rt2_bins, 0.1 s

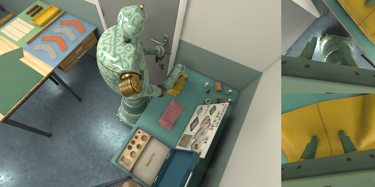R 399 60 14, 0 1 -100, -49 -87 -1, 54. L 280 193 98, 20 0 -98, -1 -100 0, 54. Base. Camera 125 -658 1288, -4 44 -90, 100 -3 -6

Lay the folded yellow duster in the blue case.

0 128 127 128 128 128 128 130 128 128 128 128 128 128 129 128 128 128
